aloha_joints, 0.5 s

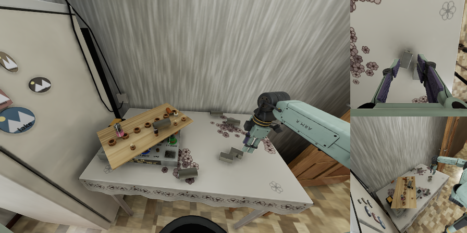R joints 72 109 -89 100 -71 87 113, 699 -174 105, 0 0 -100, -100 -8 0, 43. Torso joints 572. Base. Head 20 38. Camera 237 30 565, 74 27 -62, 34 -94 0
[1.259, 1.898, -1.561, 1.752, -1.248, 1.520, 1.975, 0.35, 0.572, 0.000, 0.000, 0.000, 0.350, 0.663]

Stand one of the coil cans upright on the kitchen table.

[1.263, 1.912, -1.600, 1.766, -1.243, 1.469, 2.249, 0.35, 0.572, 0.000, 0.000, 0.000, 0.351, 0.663]
